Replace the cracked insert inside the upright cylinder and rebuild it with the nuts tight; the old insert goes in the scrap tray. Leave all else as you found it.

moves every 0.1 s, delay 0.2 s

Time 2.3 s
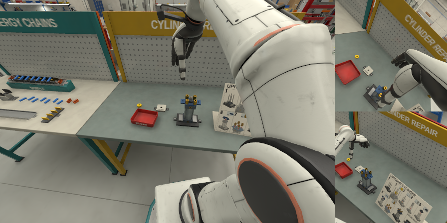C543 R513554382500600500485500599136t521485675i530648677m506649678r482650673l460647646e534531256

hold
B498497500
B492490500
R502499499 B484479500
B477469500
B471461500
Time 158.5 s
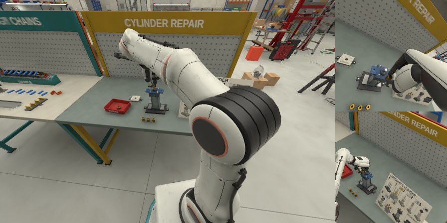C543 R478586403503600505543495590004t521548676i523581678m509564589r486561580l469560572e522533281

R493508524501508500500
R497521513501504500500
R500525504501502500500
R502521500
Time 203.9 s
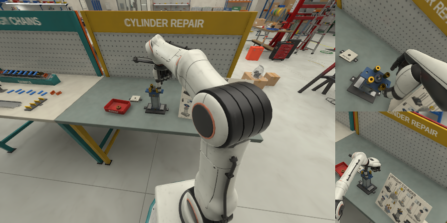C543 R487597416501600500511500599050t514516676i521613678m508562605r486557593l470555584e525534285

R459498504t521512502
R465500501t510510501
R475499483t514509501
R489499468t513515501
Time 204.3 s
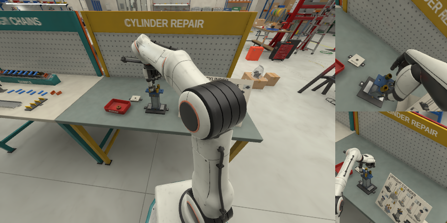C543 R472597418502600501511499599058t511509676i522614678m508562605r486557593l470555584e520536291

R512498471t500503500
R528498486t496498500
R536500495
R542500494
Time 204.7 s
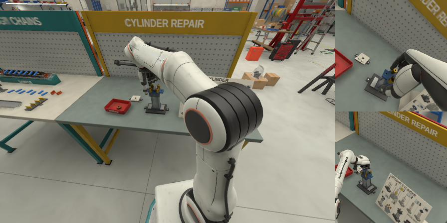C543 R470596408500600502511498599048t525521677i525618679m508562605r486557593l470555584e522534284

R539499493i498490500
R534499499i499498500
R528499516i497491499
R511499531i499491499
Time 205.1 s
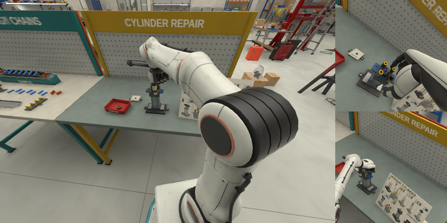C543 R485597407500600502510498599053t522519677i523624679m508562605r486557593l470555584e528532277

R490501528i500499500
R474500512i500502500
R466498503
R461499504t513505501
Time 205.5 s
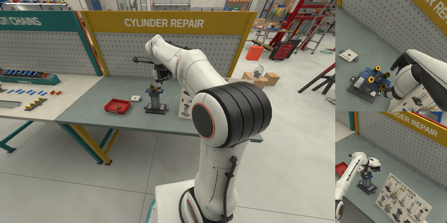C543 R487597416501600500511500599051t514516676i521613678m508562605r486557593l470555584e525534285

R459498506t520513501
R466500501t506507500
R476499482t513510501
R489499467t513515501
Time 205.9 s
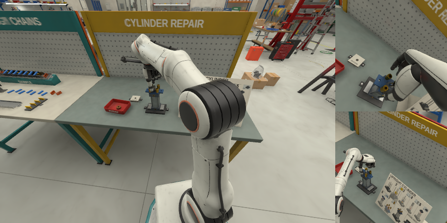C543 R472597418502600501511499599059t511508675i521615678m508562605r486557593l470555584e520536291

R511498472t501503500
R528498487t497499500
R536500495t496497500
R542500494t497498500i497492500
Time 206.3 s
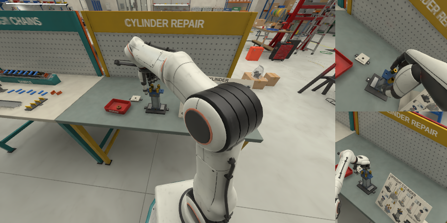C543 R470596408501600502511498599048t525521677i524618678m508562605r486557593l470555584e522534284

R538498494i499491500
R533499498i499498500
R526500499i497491500
Ri499491500
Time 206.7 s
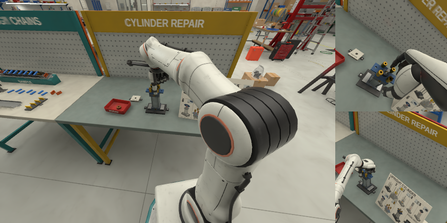C543 R487597407500600502510498599051t521519677i522620678m508562605r486557593l470555584e528532276

R501499499i500499500
Ri500501500
R501499502i500502500
R503499518
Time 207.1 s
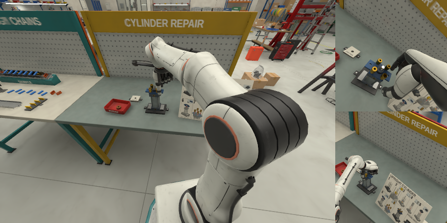C543 R489597407500600501511499599048t521519677i521613678m508562605r486557593l470555584e529532276

R503500532
R489501525
R474499510
R465498503
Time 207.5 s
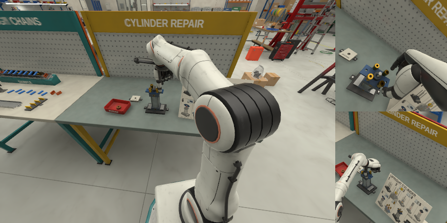C543 R489597415501600501512499599048t521518677i521614678m508562605r486557593l470555584e526533282

R461498503t514504501
R459498505t521512502
R465500501t510509500
R475499482t514510501
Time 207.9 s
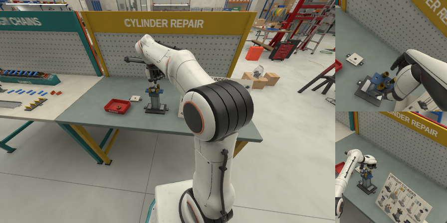C543 R474597418502600501511499599056t512511676i521614678m508562605r486557593l470555584e520536291

R488499467t514516501
R512498471t500503500
R529498487t496499500
R536499495t495497500
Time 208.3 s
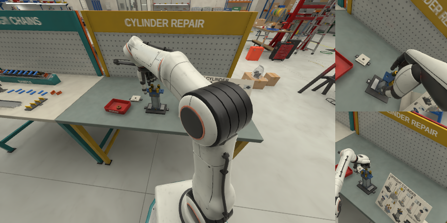C543 R468597409501600502511498599045t526521677i521614678m508562605r486557593l470555584e520535287

R542500494i497493500
R539498492i499491500
R534499498i499498500
R528500516i497491499
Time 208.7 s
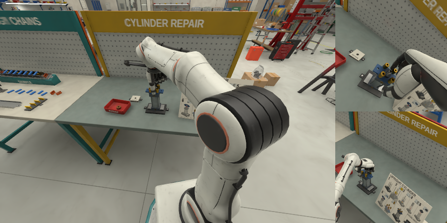C543 R481597407500600502510498599050t522519677i524618679m508562605r486557593l470555584e526533279

R512499532i499490499
R490500528i500499500
R474500511i500501500
R466499503i500502500
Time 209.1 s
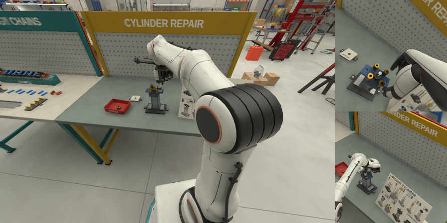C543 R489597415500600501511499599047t521519677i521612678m508562605r486557593l470555584e526533282

R461499503t513503501
R459498505t521511502i500501500
R465500501t510509500
R475499482t514509501
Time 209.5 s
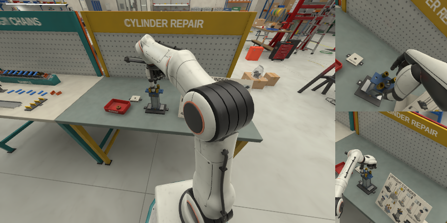C543 R476596418501600501511499599053t516514676i521614678m508562605r486557593l470555584e522535289

R489499468t513515500
R511498472t500503500
R528498487t496499500
R537500494t495497500
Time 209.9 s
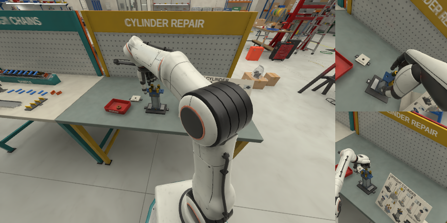C543 R468597409501600502511498599046t526521676i521614678m508562605r486557593l470555584e520535287

R542500493i497492500
R538498493i499491500
R534499499i499498500
R528500516i495491499
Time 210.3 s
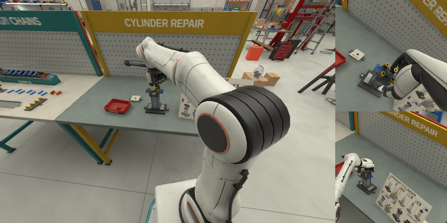C543 R481596407500600502510498599050t522519676i524619678m508562605r486557593l470555584e526533278

R512499531i498490500
R490500528i500499500
R474500512i501501500
R466498504i501502500
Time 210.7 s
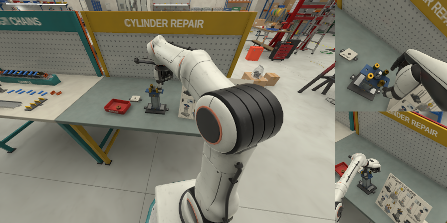C543 R489597415500600501511499599047t521519676i520612678m508562605r486557593l470555584e526533282

R461499503t513504501
R459499505t521512502
R465500501t510509501
R475499482t514509501
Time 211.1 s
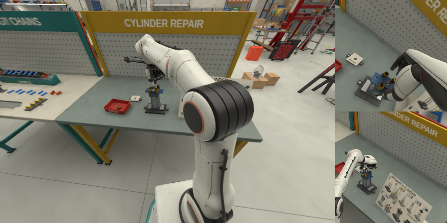C543 R475596418501600501511499599053t516513676i522614678m508562605r486557593l470555584e522535289

R490499467t513515501
R512498471t500503500
R528498487t496499500
R536500495t495497500
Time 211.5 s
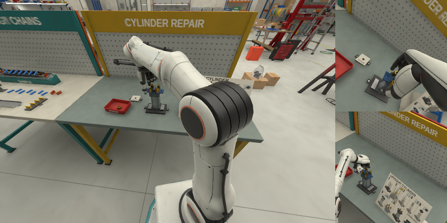C543 R468597409501600502511498599046t526521677i522614678m508562605r486557593l470555584e520535286

R543500494i497493500
R540498494i498490500
R533499498i499498500
R526500499i495491499
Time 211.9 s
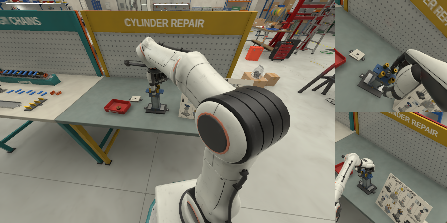C543 R483596407500600502510498599052t521519677i526622679m508562605r486557593l470555584e527532277

Ri498491500
Ri500499500
Ri501501500
Ri501502500
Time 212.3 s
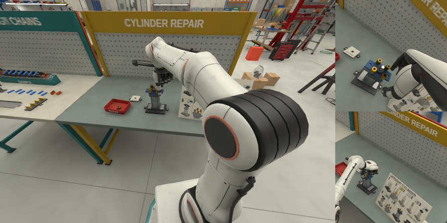C543 R489597407500600501511499599048t521518677i520612678m508562605r486557593l470555584e528532276

R501499499
R502499509
R504499526
R497500530
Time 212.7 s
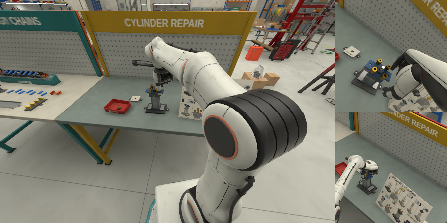C543 R489597407501600501512499599048t521518677i521614678m508562605r486557593l470555584e528532276

R481500518
R469499506
R463498503t508504501
R461498504t518509502
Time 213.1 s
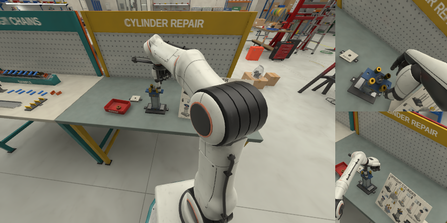C543 R485597417501600500511500599054t510513676i521614678m508562605r486557593l470555584e524534286

R463499505t515516501
R470500491t509507500
R480499472t517514501
R500498468t505509500
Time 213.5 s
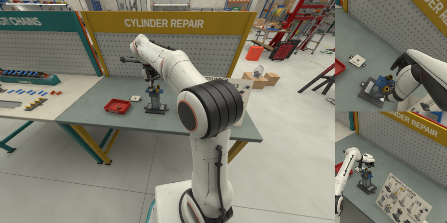C543 R469597417501600501511499599053t521514677i521614678m508562605r486557593l470555584e519537291

R521498480t498500500
R533499491t496497500
R540500494
R540499493t498498500i497489500
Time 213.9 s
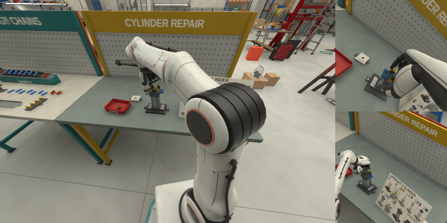C543 R472596408501600502510498599049t524521677i525622678m508562605r486557593l470555584e523534283

R537498495
R532500507
R523499525i497488500
R500499532i500497500
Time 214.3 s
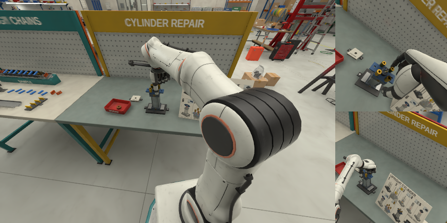C543 R487597407500600502510498599052t522518677i522621678m508562605r486557593l470555584e528532276

R481501519i500501500
R469500506
R464499503
R460499504t518508502
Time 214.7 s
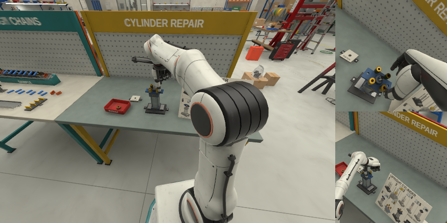C543 R485597417501600500511500599052t510514676i521614678m508562605r486557593l470555584e524534286

R461498505t518516501
R471500492t509507500
R480499472t516513501
R500498467
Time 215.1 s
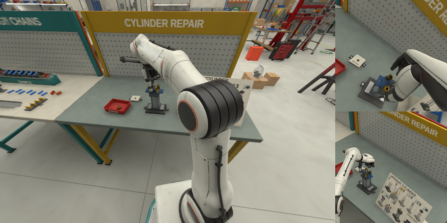C543 R471597418501600500510499599059t514508676i521614678m508562605r486557593l470555584e519537291

R521498480t498500500
R533499492t496498500
R541500495
R541499492i498489500
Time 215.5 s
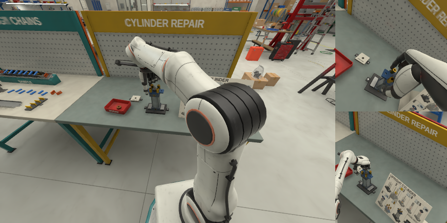C543 R472596408501600503510497599050t524520677i524622679m508562605r486557593l470555584e523534283

R536498494t499499500
R532500507
R522500526i497487499
R500499532i500496499
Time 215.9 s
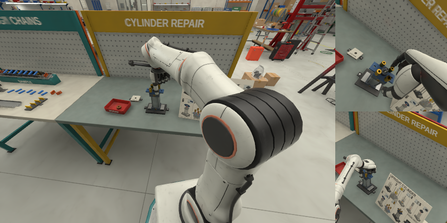C543 R487597407500600502510498599052t522519677i522621678m508562605r486557593l470555584e528532276

R481500519i500501500
R469499506
R464499503t508503501
R461499504t518509502
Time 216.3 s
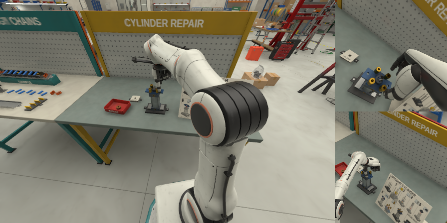C543 R485597417501600500511499599053t510513676i521613678m508562605r486557593l470555584e524534286

R462499506t515515501
R471500492t509507500
R480499472t517514501
R500498467
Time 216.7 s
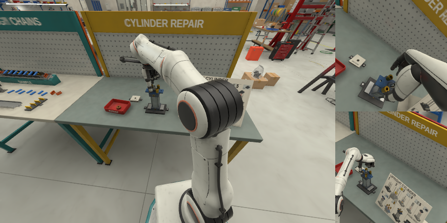C543 R470597418501600500510499599060t513507676i521614678m508562605r486557593l470555584e519537292

R521498479t498500500
R533499492t496497500
R540500495t496497500
R541499493i497489500
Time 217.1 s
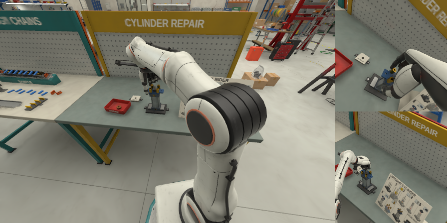C543 R472596408501600502510497599050t525521677i525622678m508562605r486557593l470555584e523534283

R537498496t499499500
R531499499
R519499498i497489499
Ri500497500
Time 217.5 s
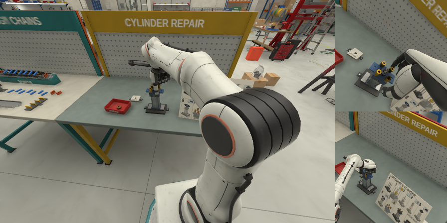C543 R487597407500600502510498599051t522519677i521620678m508562605r486557593l470555584e528532277

Ri501501500
R501500499
R502499509
R504499526
